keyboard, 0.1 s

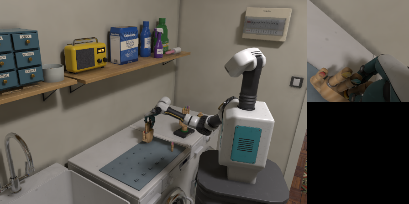R -1 780 1588, 2 100 3, -83 0 55, 9, tips 14 33 124, 24 55 125, 7 60 125, -10 43 56, -22 42 51. Base. Camera 1761, 1 35 94, 100 -3 0

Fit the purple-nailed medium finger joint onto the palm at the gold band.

> f3 w1 x9
